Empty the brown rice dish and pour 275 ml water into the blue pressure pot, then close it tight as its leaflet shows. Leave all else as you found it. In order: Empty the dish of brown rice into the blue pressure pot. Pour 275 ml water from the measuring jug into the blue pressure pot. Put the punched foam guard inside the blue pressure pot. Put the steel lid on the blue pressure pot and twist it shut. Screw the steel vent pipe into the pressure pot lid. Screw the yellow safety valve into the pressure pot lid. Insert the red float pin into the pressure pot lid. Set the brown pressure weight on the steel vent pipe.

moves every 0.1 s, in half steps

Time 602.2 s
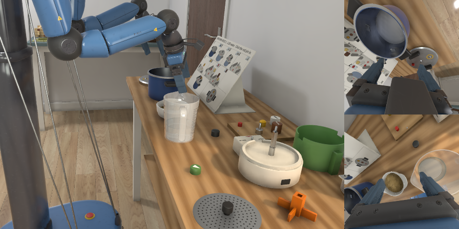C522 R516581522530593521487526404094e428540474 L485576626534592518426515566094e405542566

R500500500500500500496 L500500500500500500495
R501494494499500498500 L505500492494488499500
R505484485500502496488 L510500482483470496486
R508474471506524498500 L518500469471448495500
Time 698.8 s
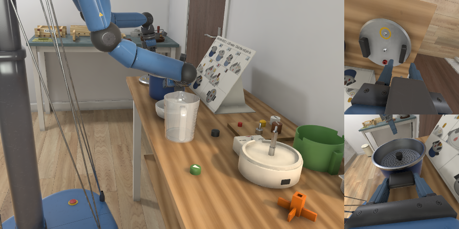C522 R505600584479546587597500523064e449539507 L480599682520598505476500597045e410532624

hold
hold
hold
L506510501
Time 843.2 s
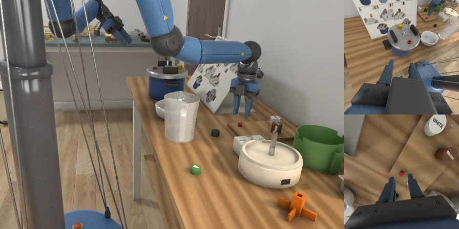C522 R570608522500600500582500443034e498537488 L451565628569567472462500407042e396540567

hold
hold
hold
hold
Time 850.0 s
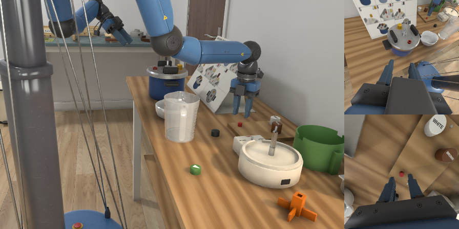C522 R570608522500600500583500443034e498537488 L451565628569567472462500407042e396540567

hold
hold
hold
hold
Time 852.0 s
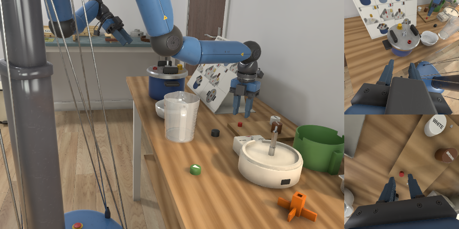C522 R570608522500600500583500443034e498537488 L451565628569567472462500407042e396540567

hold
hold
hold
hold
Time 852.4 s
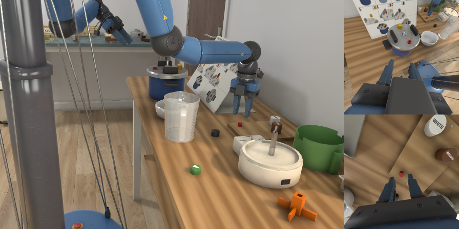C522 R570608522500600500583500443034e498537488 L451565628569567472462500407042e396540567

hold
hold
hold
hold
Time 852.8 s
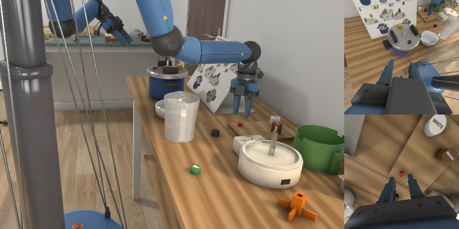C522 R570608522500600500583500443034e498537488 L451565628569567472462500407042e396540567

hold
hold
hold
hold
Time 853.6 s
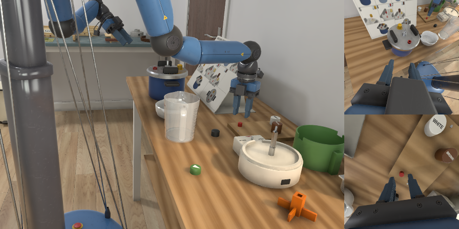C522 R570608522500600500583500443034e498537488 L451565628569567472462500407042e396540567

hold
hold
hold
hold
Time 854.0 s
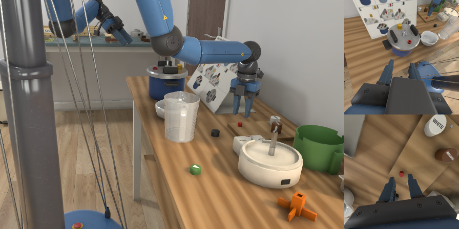C522 R570608522500600500583500443034e498537488 L451565628569567472462500407042e396540567

hold
hold
hold
hold
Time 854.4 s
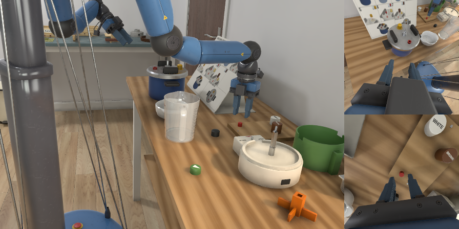C522 R570608522500600500583500443034e498537488 L451565628569567472462500407042e396540567

hold
hold
hold
hold
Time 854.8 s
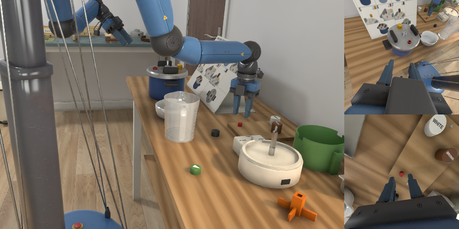C522 R570608522500600500583500443034e498537488 L451565628569567472462500407042e396540567

hold
hold
hold
hold
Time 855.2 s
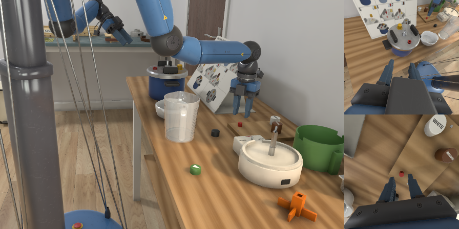C522 R570608522500600500583500443034e498537488 L451565628569567472462500407042e396540567

hold
hold
hold
hold
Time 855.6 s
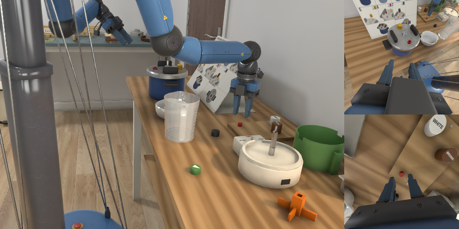C522 R570608522500600500583500443034e498537488 L451565628569567472462500407042e396540567

hold
hold
hold
hold
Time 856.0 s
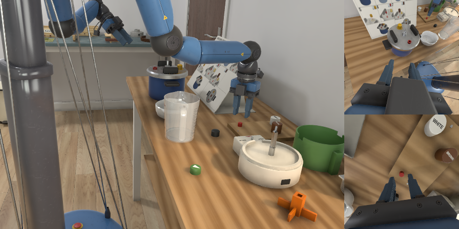C522 R570608522500600500583500443034e498537488 L451565628569567472462500407042e396540567

hold
hold
hold
hold
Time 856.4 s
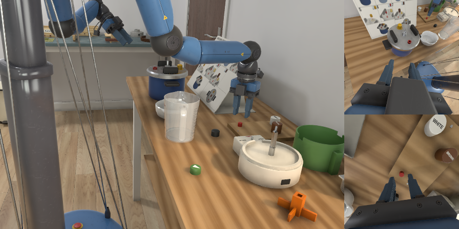C522 R570608522500600500583500443034e498537488 L451565628569567472462500407042e396540567

hold
hold
hold
hold
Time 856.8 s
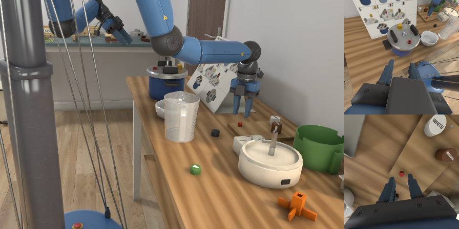C522 R570608522500600500583500443034e498537488 L451565628569567472462500407042e396540567

hold
hold
hold
hold
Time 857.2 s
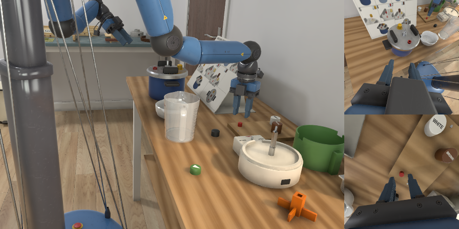C522 R570608522500600500583500443034e498537488 L451565628569567472462500407042e396540567

hold
hold
hold
hold
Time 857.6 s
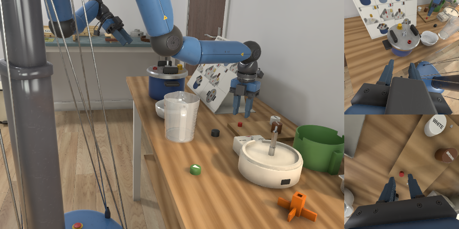C522 R570608522500600500583500443034e498537488 L451565628569567472462500407042e396540567

hold
hold
hold
hold
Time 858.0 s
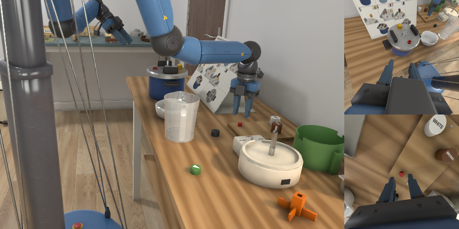C522 R570608522500600500583500443034e498537488 L451565628569567472462500407042e396540567

hold
hold
hold
hold
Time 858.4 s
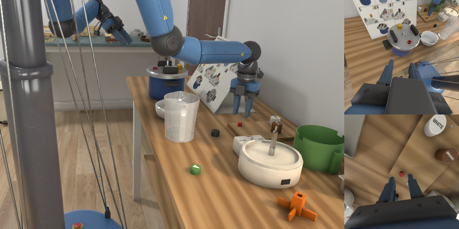C522 R570608522500600500583500443034e498537488 L451565628569567472462500407042e396540567

hold
hold
hold
hold
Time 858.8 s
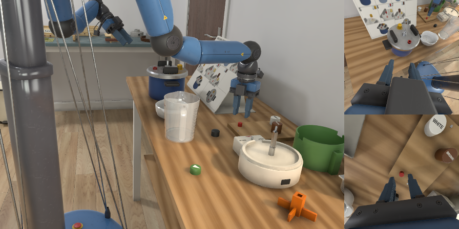C522 R570608522500600500583500443034e498537488 L451565628569567472462500407042e396540567

hold
hold
hold
hold
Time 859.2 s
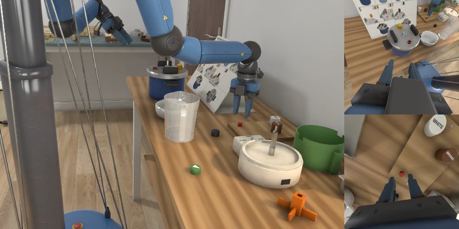C522 R570608522500600500583500443034e498537488 L451565628569567472462500407042e396540567

hold
hold
hold
hold
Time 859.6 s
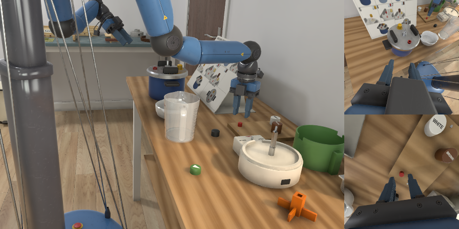C522 R570608522500600500583500443034e498537488 L451565628569567472462500407042e396540567

hold
hold
hold
hold
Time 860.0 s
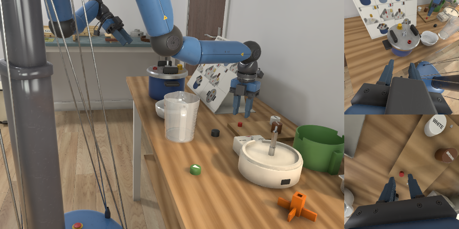C522 R570608522500600500583500443034e498537488 L451565628569567472462500407042e396540567

hold
hold
R500510500
R500522500
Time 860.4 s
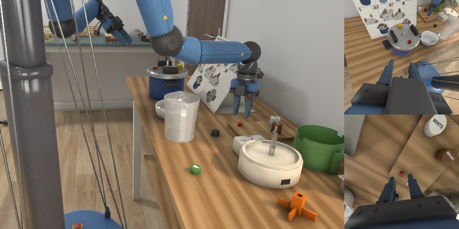C522 R570608522500600500583500443034e498537488 L451565628569567472462500407042e396540567

R500530500
R501534502501502502500
R501532502
R502526499
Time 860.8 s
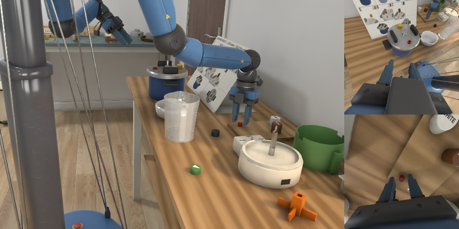C522 R570616523499600500582501443034e500536489 L451565628569567472462500407042e396540567

R499514498
hold
hold
R499500498500500500465
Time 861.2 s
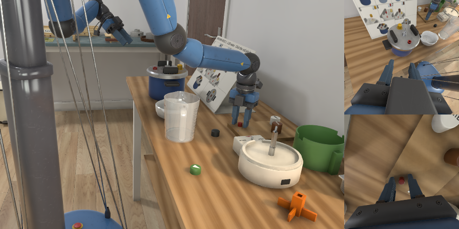C522 R570617522500600500582501443034e501536489 L451565628569567472462500407042e396540567

hold
R500500500
hold
hold
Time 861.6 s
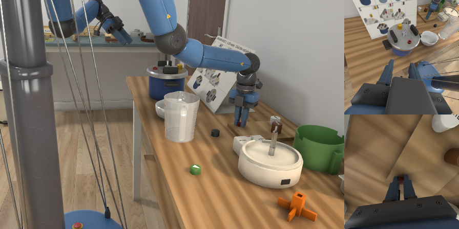C522 R570618522499600500582501443014e501536489 L451565628569567472462500407042e396540567

hold
hold
hold
R500482500
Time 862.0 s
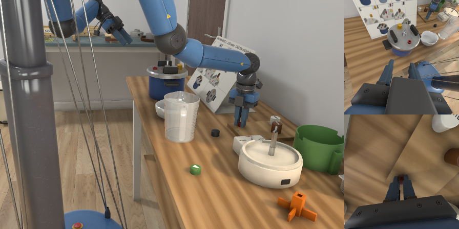C522 R570618522499600500582501443014e501536489 L451565628569567472462500407042e396540567

R500460500
R497438502500498500500
R493422507
R478420521500492500500
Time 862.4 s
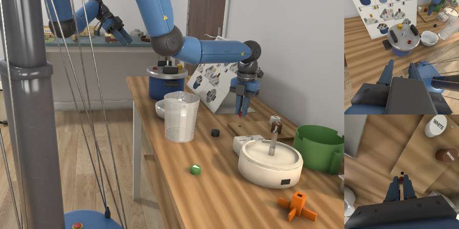C522 R569605523500600501582500443014e498537488 L452565628569567472462500407042e396540567

R462428533500488500500
R448440549498482501500
R437454561498478501500
R432460564500478500500
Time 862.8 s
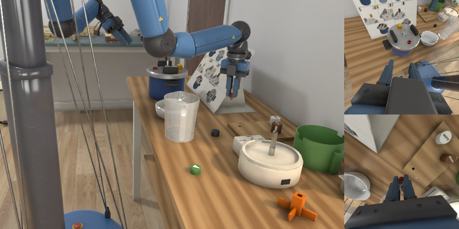C522 R559591533500600500589500455014e492538489 L451565628569567472462500407042e396540567

R432464564501478502500
R430466565501476502500
R430466565501476502500
R430468565500476500500
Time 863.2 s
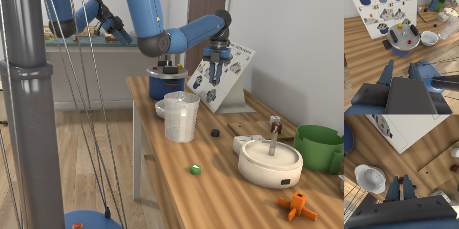C522 R543583548500600500596500471014e488539492 L451565628569567472462500407042e396540567

R431470567500476500500
R430474568501476502500
R428478569501476502500
R428482569500476500500
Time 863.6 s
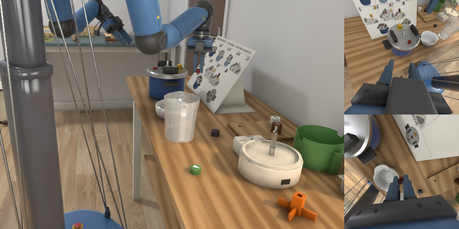C522 R528578563500600500599500489014e485538498 L451565628569567472462500407042e396540567

R430484568500476500500
R429488567501476502500
R427492568501476502500
R426498570500476500500
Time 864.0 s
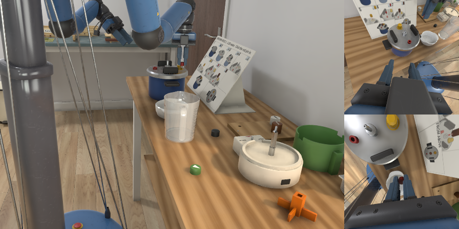C522 R512575579500600500600500508014e483536507 L451565628569567472462500407042e396540567

R428500569500476500500
R428500569501474502500
R428500569501474502500
R426502570501476502500
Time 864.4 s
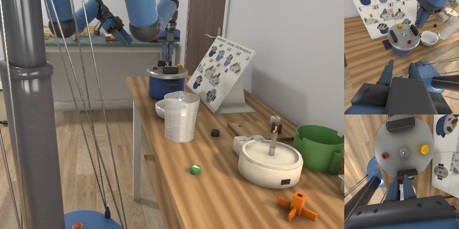C522 R496575594500600499596500527014e479531518 L451565628569567472462500407042e396540567

R430504565500478500500
R450516548502482499500
R470526528503490501500
R488520510
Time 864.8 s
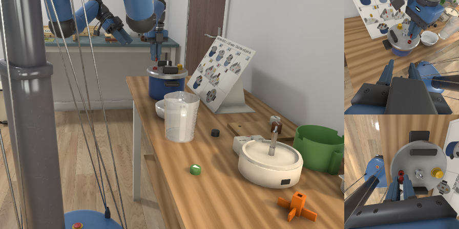C522 R485579605501600500592500539014e476526526 L451565628569567472462500407042e396540567

hold
R501500497500500500500
hold
hold
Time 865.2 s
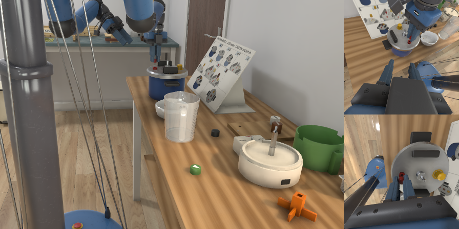C522 R484580606500600500592500540014e476526526 L452565628569567472462500407042e396540567

hold
hold
hold
hold
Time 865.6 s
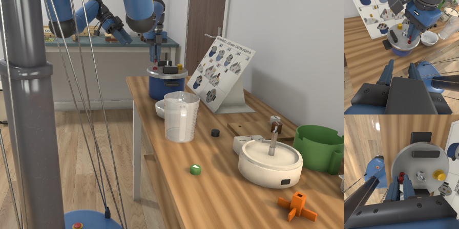C522 R484580606500600500592500540014e476526526 L451565628569567472462500407042e396540567

hold
hold
hold
hold
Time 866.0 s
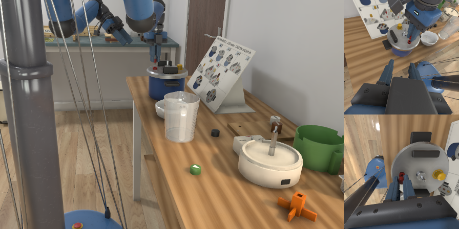C522 R484580606500600500592500540014e476526526 L451565628569567472462500407042e396540567

hold
hold
hold
hold
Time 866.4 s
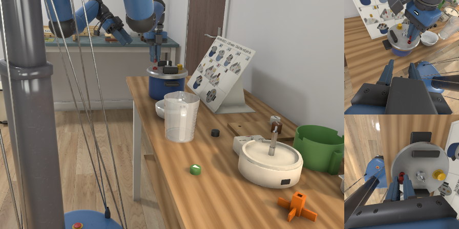C522 R484580606500600500592500540014e476526526 L451565628569567472462500407042e396540567

hold
hold
hold
hold
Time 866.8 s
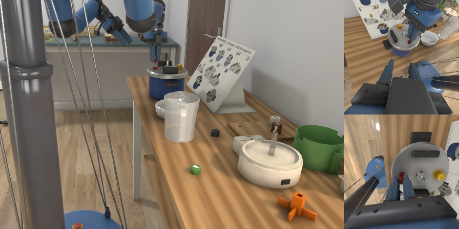C522 R484580606500600500592500540014e476526526 L451565628569567472462500407042e396540567

hold
hold
hold
hold
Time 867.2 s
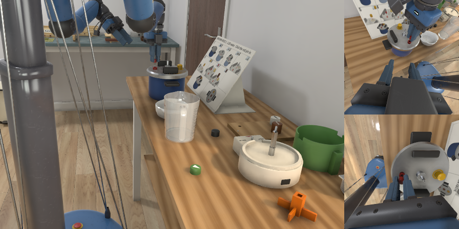C522 R484580606500600500592500540014e476526526 L451565628569567472462500407042e396540567

hold
hold
hold
hold
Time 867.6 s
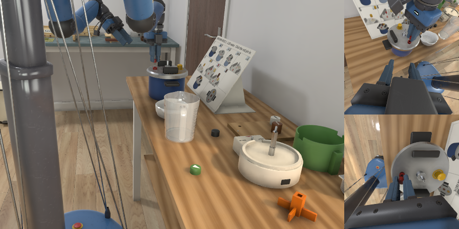C522 R484580606500600500592500540014e476526526 L451565628569567472462500407042e396540567

hold
hold
hold
hold
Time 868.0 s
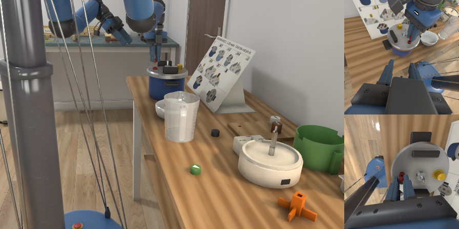C522 R484580606500600500592500540014e476526526 L451565628569567472462500407042e396540567

hold
hold
hold
hold
